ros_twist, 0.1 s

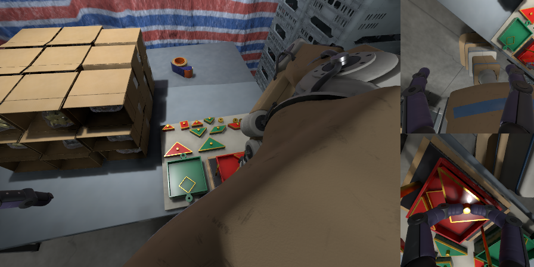R 79 -320 82, 1 0 -100, 1 100 0, 8, tips 0 -13 129, 0 11 130. L 254 128 481, 0 0 -100, 0 -100 0, 126, tips 0 75 146, 0 -74 147. Base. Head -48 56. Camera 62 -55 708, 37 -42 -83, -74 -67 0

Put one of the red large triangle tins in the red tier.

right_twist: {linear: {x: -0.001, y: -0.008, z: -0.029}, angular: {x: 0.00, y: 0.00, z: 0.00}}
right_gripper: {position: 0.000}
right_thumb: {thumb_x: 0.000, thumb_y: 0.000, thumb_z: 0.000}
right_index: {index_x: 0.000, index_y: 0.000, index_z: 0.000}
left_twist: {linear: {x: 0.000, y: 0.000, z: 0.000}, angular: {x: 0.00, y: 0.00, z: 0.00}}
left_gripper: {position: 0.126}
left_thumb: {thumb_x: 0.000, thumb_y: 0.000, thumb_z: 0.000}
left_index: {index_x: 0.000, index_y: 0.000, index_z: 0.000}
cmd_vel: {linear: {x: 0.000, y: 0.000}, angular: {z: 0.00}}
head: {pan: 0.00, tilt: 0.00}
